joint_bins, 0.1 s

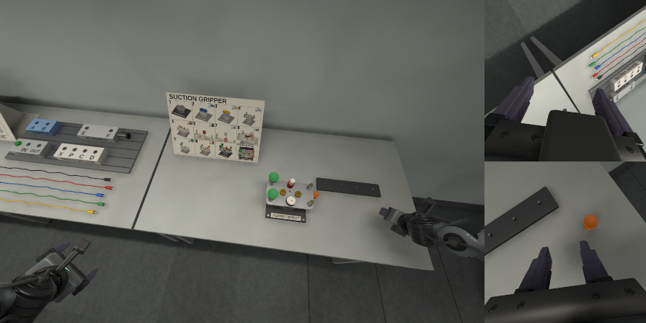R joints 73 101 -126 111 -14 -33 -54, 280 -607 96, 36 -34 -87, -68 -73 0, 45. L joints 121 91 -139 139 -70 -41 -104, 348 423 243, 41 24 -88, 73 49 47, 94. Torso joints 534. Base. Camera 224 -15 850, 47 -11 -87, -22 -98 0

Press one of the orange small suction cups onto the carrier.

125 123 126 117 131 134 135 122 128 128 128 128 128 128 128 255 128 128 128 128
